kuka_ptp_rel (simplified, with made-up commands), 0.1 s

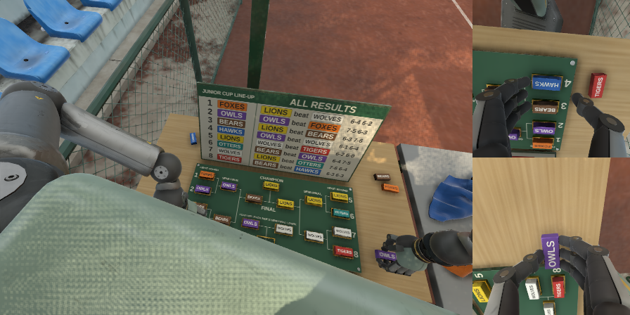R joints 76 76 -122 110 -47 -17 -71, 334 -424 60, 0 1 -100, -99 -16 0, 20, tips 0 -19 144, 23 19 146, 0 19 146, -23 19 146. L joints 61 56 -118 134 -57 -47 77, 212 236 73, 0 0 -100, -17 98 0, 71, tips 0 43 145, 23 -41 146, 0 -46 147, -23 -41 146. Torso joints 929. Base. Head 20 60. Camera 116 20 798, 46 17 -87, 34 -94 0

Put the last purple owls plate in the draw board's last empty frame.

R: PTP_REL {A1 -0.40, A2 -1.51, A3 0.69, A4 3.21, A5 -1.47, A6 -2.38, A7 4.23}
R: GRIP(5.2)
L: PTP_REL {A1 1.96, A2 4.41, A3 0.55, A4 1.91, A5 -0.89, A6 1.95, A7 -2.28}
L: GRIP(71.4)
L: SET_middle({middle_x 0.0, middle_y 1.2, middle_z 0.1})
